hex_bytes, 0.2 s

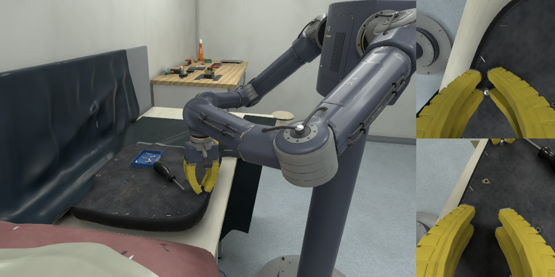R -2 468 954, 1 64 -77, -100 -2 -4, 30. L -15 484 737, 1 100 -5, -95 -1 -31, 7. Camera 563, 0 39 92, 100 -1 0

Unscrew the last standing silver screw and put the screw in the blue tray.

800800800800800800BA87F17B3800853802308F10
